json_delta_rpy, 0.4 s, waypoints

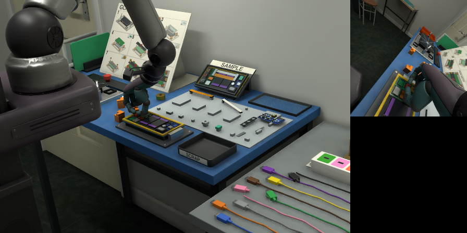R 386 163 25, -4 -2 -100, -11 99 -2, 2, tips 18 34 107, 18 57 108, 7 45 63, -10 42 56, -22 42 51. Base. Camera -308 -952 617, 54 73 -42, 78 -63 -8

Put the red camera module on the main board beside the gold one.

{"arm": {"position": {"x": 0.1, "y": 0.0, "z": 0.4}, "grip": 0.07, "thumb": {"thumb_x": 0.0, "thumb_y": -3.3, "thumb_z": 0.5}, "index": {"index_x": -0.9, "index_y": 5.6, "index_z": -0.2}, "middle": {"middle_x": 0.0, "middle_y": -1.0, "middle_z": 5.0}, "ring": {"ring_x": 0.0, "ring_y": -2.0, "ring_z": 3.0}, "little": {"little_x": 0.0, "little_y": 0.0, "little_z": 2.5}}, "base": {"forward": -0.1, "left": 0.2, "turn_left": 0.0}}
